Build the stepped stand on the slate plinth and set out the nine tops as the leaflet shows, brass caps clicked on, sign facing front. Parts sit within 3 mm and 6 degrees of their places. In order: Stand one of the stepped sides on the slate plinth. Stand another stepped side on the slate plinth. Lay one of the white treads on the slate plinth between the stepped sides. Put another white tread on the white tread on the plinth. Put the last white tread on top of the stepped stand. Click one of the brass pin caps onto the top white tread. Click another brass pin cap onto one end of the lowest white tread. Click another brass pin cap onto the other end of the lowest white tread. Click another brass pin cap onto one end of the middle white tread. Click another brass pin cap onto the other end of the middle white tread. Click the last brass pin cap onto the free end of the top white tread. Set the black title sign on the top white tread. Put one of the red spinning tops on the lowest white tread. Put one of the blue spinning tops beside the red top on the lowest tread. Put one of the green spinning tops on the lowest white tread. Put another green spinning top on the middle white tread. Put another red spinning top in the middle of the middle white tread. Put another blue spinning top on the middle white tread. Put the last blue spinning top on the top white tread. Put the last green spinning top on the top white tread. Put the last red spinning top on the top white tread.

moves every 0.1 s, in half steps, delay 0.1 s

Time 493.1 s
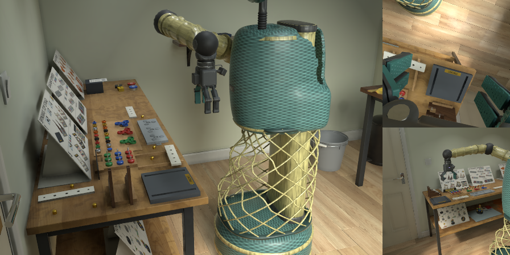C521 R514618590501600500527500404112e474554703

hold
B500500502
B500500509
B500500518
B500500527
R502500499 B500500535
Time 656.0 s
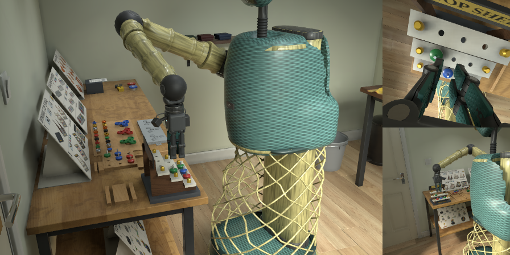C521 R486650569500600500473500596022e436550671

R486520602e474496584
R478522602e475502589
R464522598e476508593
R447522587e475516597
R430524574502500501500e479520592
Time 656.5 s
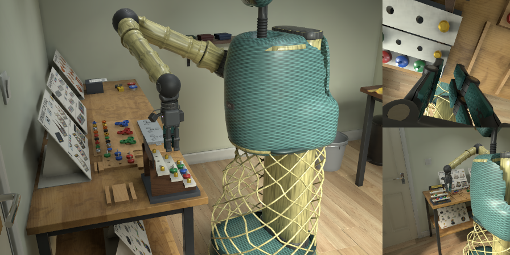C521 R477655596500600499473501596022e429551696

R417524560e483524583
R407522545e486526573
R399520534e487528563
R401520526e489526553
R411520521e493524542
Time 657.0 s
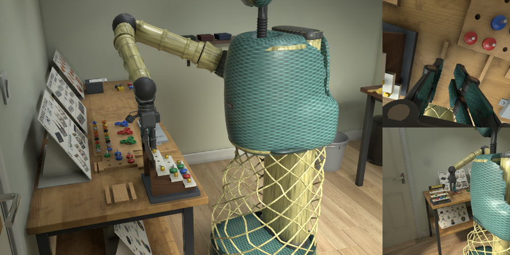C521 R452661608501600500473500596022e424559717

R427518517e493520531
R454520510e494518515
R480522505
R496514501
hold
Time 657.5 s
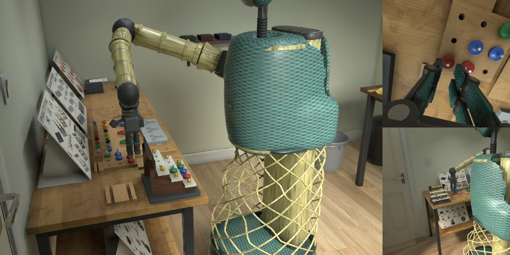C521 R441667611501600500473500596022e423563721

hold
R502512499
R502524499
R501528498
R500524500
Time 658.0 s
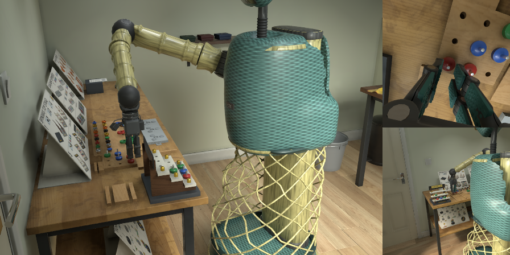C521 R441671611500600500473500596022e422565719

R502516501
hold
hold
R501498498500500500478
hold
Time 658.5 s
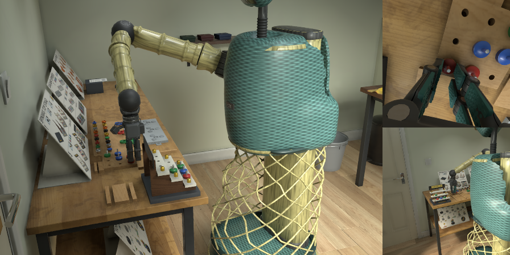C521 R441673611500600500473500596020e422565719

R500500500
hold
R500498500
R500486500
R502472499e504492507
R514454496e507482506
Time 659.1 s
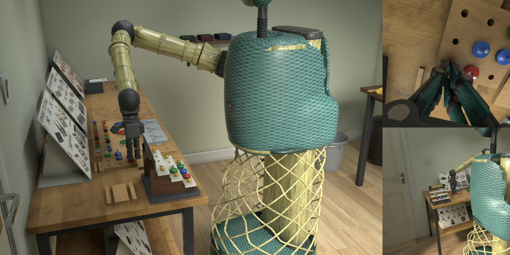C521 R441671611500600500473500596005e423564720

R528442489e511470499
R552442477e512464478
R573452468e511466460
R584460461e513466447
R587462458e514466442
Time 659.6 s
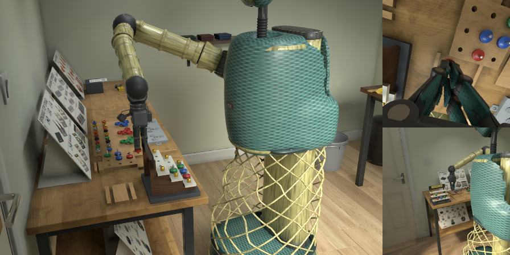C521 R454657605500600500473500596005e426555712

R580460452e516468436
R576460444e517472430
R566460433e521474425
R558460425e524476422
R549462420e524480420
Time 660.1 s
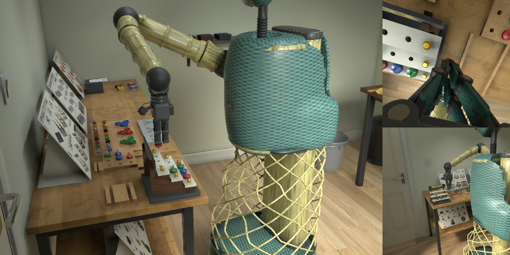C521 R474646590500600501473499596005e432547692

R544466417e524484420
R537480421e523494423
R531500432e519504431
R522530452e509518444
R512552472e501524461
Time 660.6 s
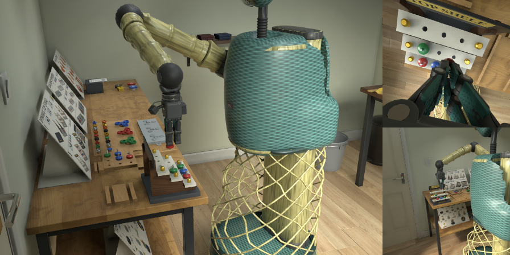C521 R485642570500600501473499596005e437546672

R506552487e497524474
R501536496
R502518501
hold
R499500502
